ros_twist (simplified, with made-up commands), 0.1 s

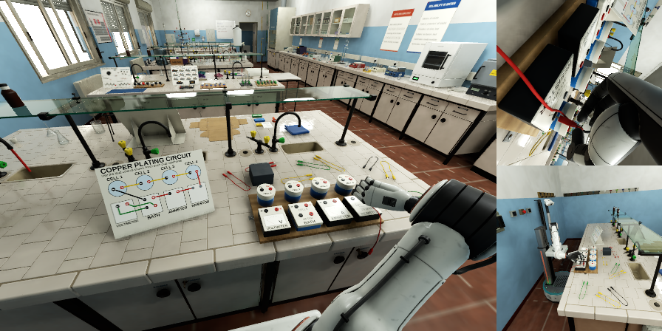R 545 -507 1015, 88 -33 -33, 34 94 -4, 3, tips 24 49 154, 25 85 157, 9 61 105, -14 57 93, -31 55 84. Base. Camera 27 138 1599, 80 -15 -58, -18 -98 0

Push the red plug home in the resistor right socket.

twist: {linear: {x: -0.001, y: 0.000, z: 0.010}, angular: {x: 0.00, y: 0.00, z: 0.00}}
gripper: {position: 0.002}
thumb: {thumb_x: 0.000, thumb_y: 0.014, thumb_z: 0.000}
index: {index_x: 0.000, index_y: 0.000, index_z: 0.000}
middle: {middle_x: 0.000, middle_y: 0.000, middle_z: 0.000}
ring: {ring_x: 0.000, ring_y: 0.000, ring_z: 0.000}
little: {little_x: 0.000, little_y: 0.000, little_z: 0.000}
cmd_vel: {linear: {x: 0.000, y: 0.000}, angular: {z: 0.00}}
